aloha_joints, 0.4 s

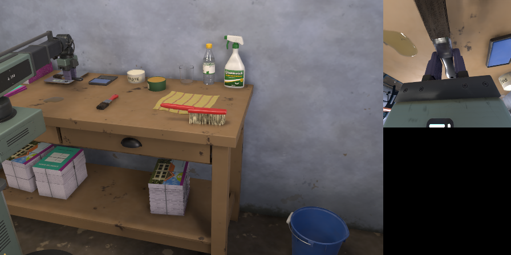R joints -10 127 123 0 -90 -73, 690 116 960, 0 0 -100, 99 -12 0, 27. Torso joints 673. Base. Camera -808 -958 1525, 86 24 -45, 27 -96 -2
[-0.180, 0.127, 0.123, -0.003, -1.574, -1.274, 0.28, 0.673, 0.000, 0.000, 0.000]

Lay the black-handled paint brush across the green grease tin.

[-0.156, 0.128, 0.124, -0.003, -1.574, -1.289, 0.00, 0.673, 0.000, 0.000, 0.000]
